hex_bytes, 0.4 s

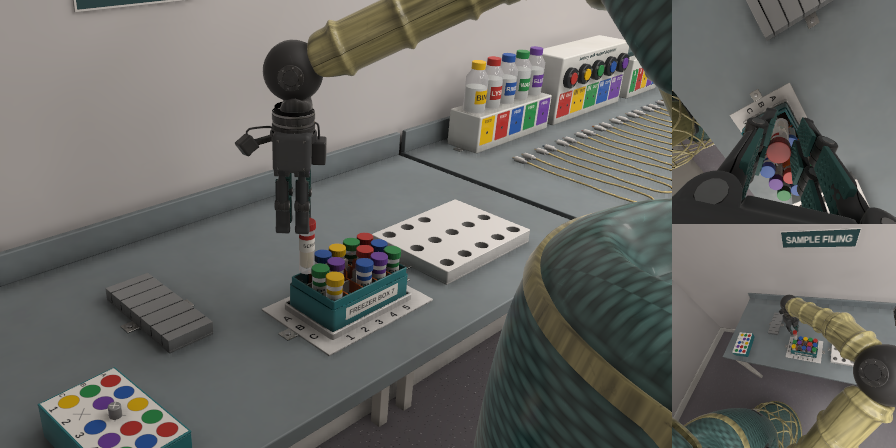R -54 494 1022, 0 100 -1, 3 1 100, 27. Base. Camera 669, 1 44 90, 100 -3 0

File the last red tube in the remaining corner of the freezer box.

807804A5F800800800CEE800800800
